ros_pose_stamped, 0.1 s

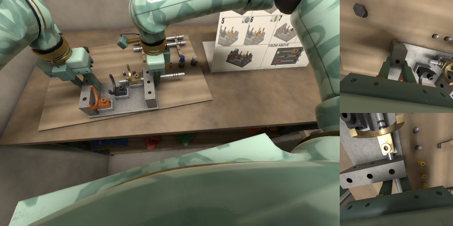R 474 -48 890, 0 2 -100, 99 -11 0, 22. L 480 184 912, 0 0 -100, -11 -99 0, 30. Base. Camera 165 -15 1253, 39 -10 -91, -25 -97 0
right_pose: {position: {x: 0.4737, y: -0.0479, z: 0.8898}, orientation: {x: -0.744, y: -0.668, z: -0.006, w: 0.006}}
right_gripper: {position: 0.0223}
left_pose: {position: {x: 0.4800, y: 0.1842, z: 0.9121}, orientation: {x: 0.999, y: -0.054, z: 0.000, w: 0.000}}
left_gripper: {position: 0.0299}
base: {forward: 0.0000, left: 0.0000, turn_left: 0.000}

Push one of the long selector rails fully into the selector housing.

right_pose: {position: {x: 0.4728, y: -0.0536, z: 0.8893}, orientation: {x: -0.744, y: -0.668, z: -0.006, w: 0.006}}
right_gripper: {position: 0.0273}
left_pose: {position: {x: 0.4797, y: 0.1845, z: 0.9125}, orientation: {x: 0.999, y: -0.054, z: -0.001, w: 0.000}}
left_gripper: {position: 0.0195}
base: {forward: 0.0000, left: 0.0001, turn_left: 0.000}
